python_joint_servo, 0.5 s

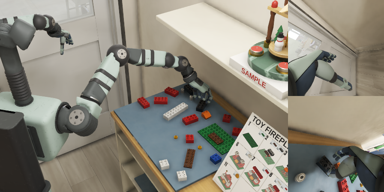R joints 124 10 -49 74 0 -41 66, 477 -608 60, -1 -1 -100, -16 -99 1, 38, tips 13 15 104, 20 66 105, 5 66 105, -8 34 55. L joints 155 10 53 93 57 -26 -8, 516 59 234, 0 0 -100, -100 0 0, 81, tips 13 10 103, 18 -89 104, 3 -89 105, -11 -90 102. Torso joints 647. Base. Camera -806 -761 1063, 75 25 -61, 28 -96 -5
right.servo_j([2.170, 0.167, -0.859, 1.297, -0.004, -0.707, 1.153])
right.gripper.move(0.038)
right.move_thumb(0.013, 0.015, 0.104)
right.move_index(0.020, 0.066, 0.105)
right.move_middle(0.005, 0.066, 0.105)
right.move_ring(-0.008, 0.034, 0.055)
left.servo_j([2.709, 0.172, 0.923, 1.631, 0.990, -0.450, -0.139])
left.gripper.move(0.081)
left.move_thumb(0.013, 0.010, 0.103)
left.move_index(0.018, -0.089, 0.104)
left.move_middle(0.003, -0.089, 0.105)
left.move_ring(-0.011, -0.090, 0.102)
torso.move(0.647)
base.move(0.000, 0.000, 0.000)

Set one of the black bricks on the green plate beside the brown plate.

right.servo_j([2.142, 0.179, -0.842, 1.307, 0.001, -0.670, 1.163])
right.gripper.move(0.042)
right.move_thumb(0.013, 0.012, 0.105)
right.move_index(0.020, 0.067, 0.105)
right.move_middle(0.005, 0.066, 0.106)
right.move_ring(-0.008, 0.034, 0.056)
left.servo_j([2.708, 0.172, 0.923, 1.629, 0.990, -0.451, -0.140])
